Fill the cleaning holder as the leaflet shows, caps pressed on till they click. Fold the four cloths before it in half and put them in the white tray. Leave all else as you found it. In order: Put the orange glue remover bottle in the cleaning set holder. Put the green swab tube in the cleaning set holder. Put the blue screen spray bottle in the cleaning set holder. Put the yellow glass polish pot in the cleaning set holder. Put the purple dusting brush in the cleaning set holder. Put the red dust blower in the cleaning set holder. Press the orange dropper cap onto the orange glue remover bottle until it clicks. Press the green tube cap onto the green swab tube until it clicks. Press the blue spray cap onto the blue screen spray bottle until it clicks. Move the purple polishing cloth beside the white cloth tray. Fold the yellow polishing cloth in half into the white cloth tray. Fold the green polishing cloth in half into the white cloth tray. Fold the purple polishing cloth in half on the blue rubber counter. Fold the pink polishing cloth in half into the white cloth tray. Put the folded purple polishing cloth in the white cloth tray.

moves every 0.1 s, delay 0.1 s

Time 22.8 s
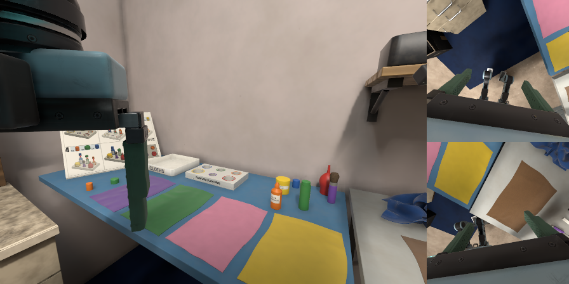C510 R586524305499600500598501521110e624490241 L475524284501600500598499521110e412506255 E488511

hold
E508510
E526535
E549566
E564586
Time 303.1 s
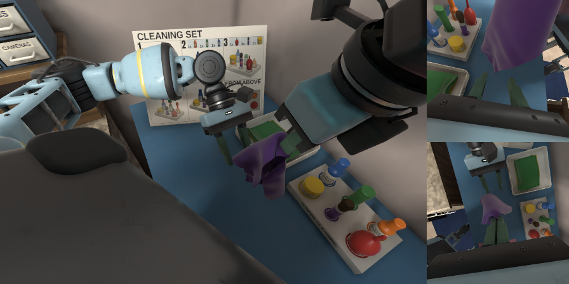C551 R532555292489597523589500545002e602529245 L521595312532571437411500455044e426562338 E536552

hold
hold
hold
hold
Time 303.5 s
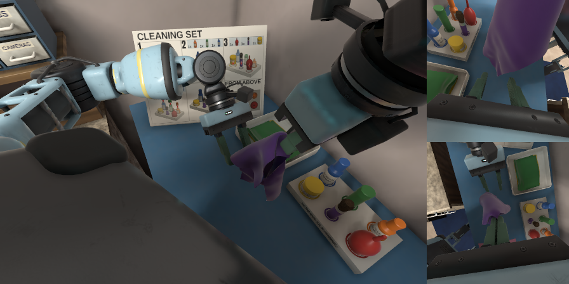C551 R532555292489597523589500545002e602529245 L521595312532571437411500455044e426562338 E536552

hold
hold
hold
hold
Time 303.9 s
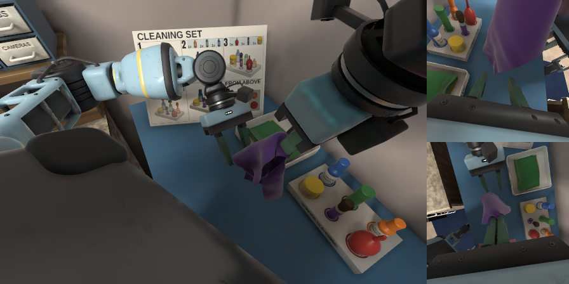C551 R532555292489597523589500545002e602529245 L521595312532571437411500455044e426562338 E536552

hold
hold
hold
hold
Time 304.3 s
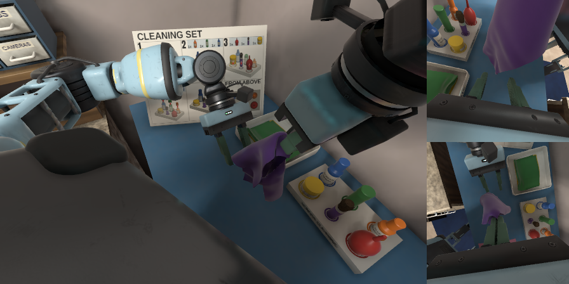C551 R532555292489597523589500545002e602529245 L521595312532571437411500455044e426562338 E536552

hold
hold
hold
hold
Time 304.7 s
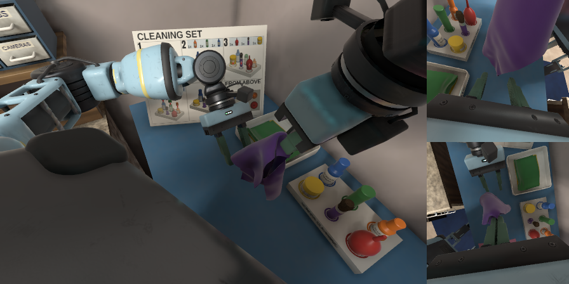C551 R532555292489597523589500545002e602529245 L521595312532571437411500455044e426562338 E536552

hold
hold
hold
hold
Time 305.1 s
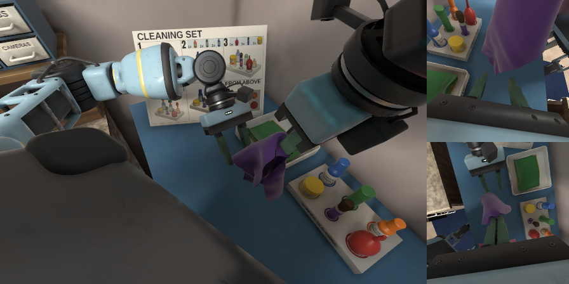C551 R532555292489597523589500545002e602529245 L521595312532571437411500455044e426562338 E536552

hold
hold
hold
hold
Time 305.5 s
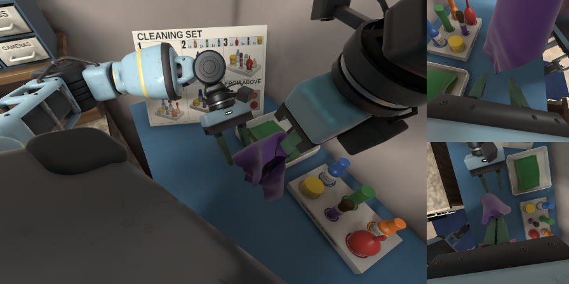C551 R532555292489597523589500545002e602529245 L521595312532571437411500455044e426562338 E536552

hold
hold
hold
hold
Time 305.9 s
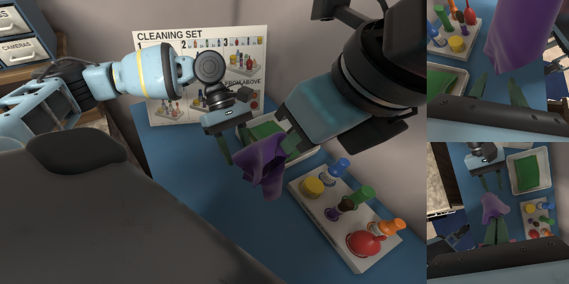C551 R532555292489597523589500545002e602529245 L521595312532571437411500455044e426562338 E536552

hold
hold
hold
hold
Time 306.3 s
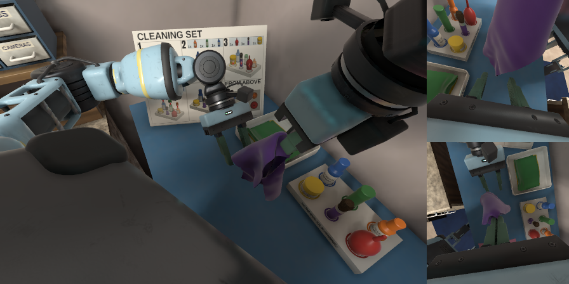C551 R532555292489597523589500545002e602529245 L521595312532571437411500455044e426562338 E536552

hold
hold
hold
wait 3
R501500500500502500500 L500499500
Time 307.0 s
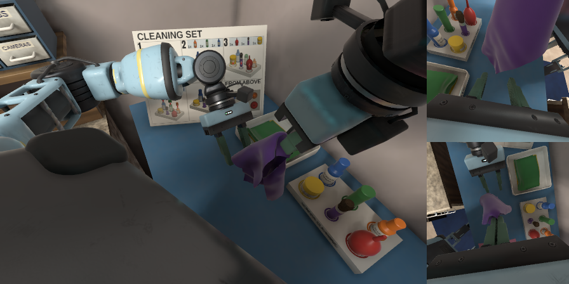C551 R532555292489597523589500545002e602529245 L521595312532571437411500455044e426562338 E536552

R501500499500503500500 L500498500500499499500
R502500498500505500500 L501495500499498499500
R502500497499508500500 L501493500498497499500
R503500495499512500500 L501491500497497498500
